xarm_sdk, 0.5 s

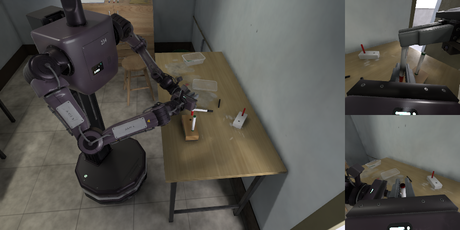R 514 210 936, 20 95 -25, 98 -21 1, 13. L 514 210 854, 92 -25 -30, -26 -96 0, 13. Base. Camera 748 -595 1614, -29 65 -71, 90 43 3
right.set_servo_cartesian([513.7, 209.9, 935.6, 178.3, -75.7, 79.5])
right.set_gripper_position(99)
left.set_servo_cartesian([514.2, 209.6, 854.0, -179.5, -72.5, -15.8])
left.set_gripper_position(98)
base.move(0.0, 0.0, 0.0)

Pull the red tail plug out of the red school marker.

right.set_servo_cartesian([514.2, 209.9, 945.9, 178.2, -75.7, 79.6])
right.set_gripper_position(0)
left.set_servo_cartesian([514.0, 209.5, 854.0, -179.6, -72.6, -15.7])
left.set_gripper_position(0)
base.move(-0.1, 0.0, 0.0)
